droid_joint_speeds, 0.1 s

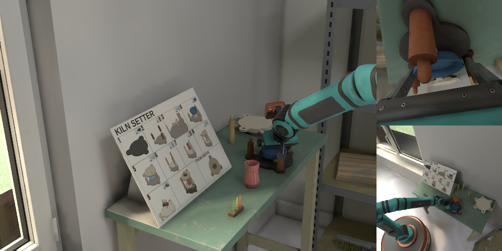R joints -4 -3 126 -35 20 46, 700 0 46, 64 -15 -75, 23 97 0, 110. Camera -683 848 789, 87 -33 -37, -37 -93 -3

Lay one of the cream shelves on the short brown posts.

[-0.02, -0.10, 0.01, 0.09, 0.08, -0.08, 0.00]
